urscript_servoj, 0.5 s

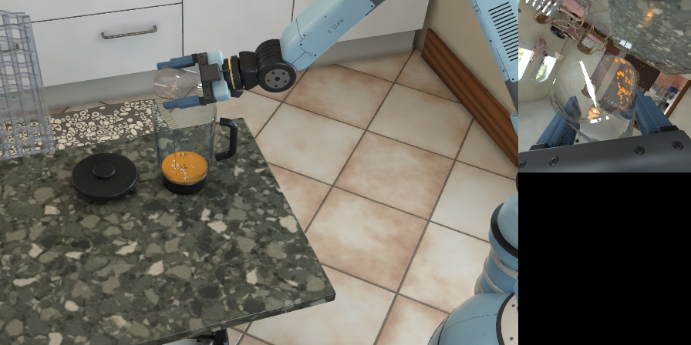R joints -29 34 28 113 151 38 143, 593 664 1027, 26 94 -22, -77 6 -64, 70. Camera -641 964 1971, 68 -28 -68, -34 -94 6
servoj([-0.4979, 0.5856, 0.4908, 1.9659, 2.6344, 0.6558, 2.4873])
rq_move(65)

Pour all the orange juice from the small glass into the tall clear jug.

servoj([-0.5417, 0.5768, 0.4461, 1.9668, 2.6240, 0.6547, 2.3753])
rq_move(91)
